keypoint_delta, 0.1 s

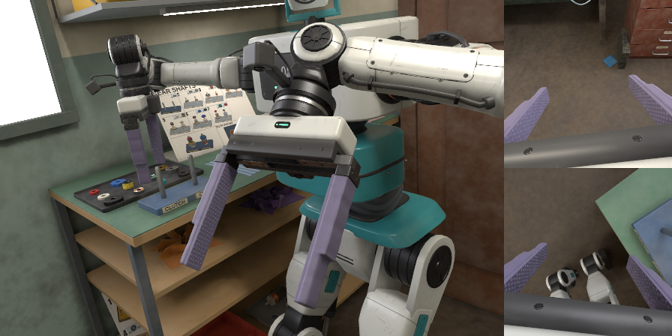R -263 260 879, 0 100 -1, 1 1 100, 128. L -37 218 343, -43 69 -58, -80 0 60, 128. Base. Camera 429, -4 31 95, 99 14 0

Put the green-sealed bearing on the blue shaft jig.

R492501543486501503512499501 L500500500500500500500500500
